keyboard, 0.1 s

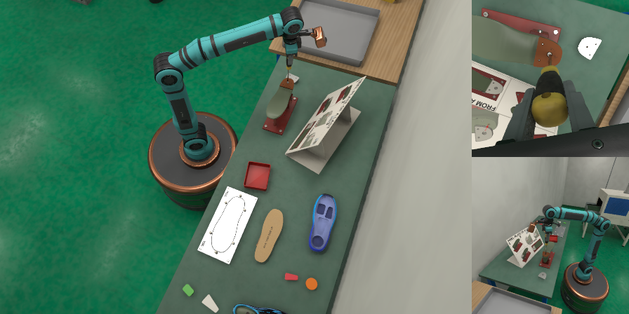R 129 1261 1079, 2 100 1, -5 -1 100, 31. Base. Camera 1588, -8 90 43, 100 9 0

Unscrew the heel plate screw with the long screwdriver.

> s1 e12 x10
